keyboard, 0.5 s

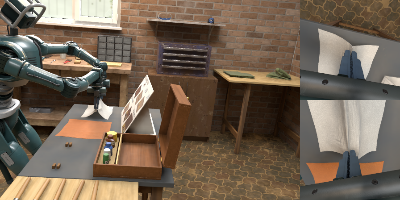R -288 534 1603, -1 100 0, 98 1 18, 2. L -295 533 1813, 0 100 -1, 100 0 3, 2. Base. Camera 1404, 2 28 96, 100 -7 0

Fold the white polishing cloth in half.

R> d62 r60 w7 q2 x2 L> d55 r60 w5 q3 x2
